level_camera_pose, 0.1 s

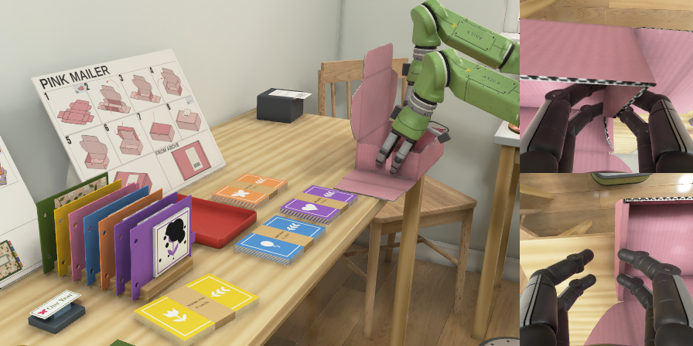R 420 412 1591, 0 100 -1, -49 -1 -87, 29, tips 19 -23 147, 18 22 147, -18 21 147, -18 -22 146. L 309 475 1388, -33 93 18, -46 1 -89, 0, tips 17 7 144, 18 -5 143, -18 -5 143, -18 7 144. Base. Camera 1278, 1 34 94, 100 -2 0
R605603648500600499451499413029t500500500i500500500m500500500r500500500 L577619597467593518454501411000t500500500i500500500m500500500r500500500 B500500500

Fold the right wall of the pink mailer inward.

R603604644501600499451500413036t500503500i500504502m500504502r500502500 L577619597467592518454501411000t501480488i501527483m500528482r501471481
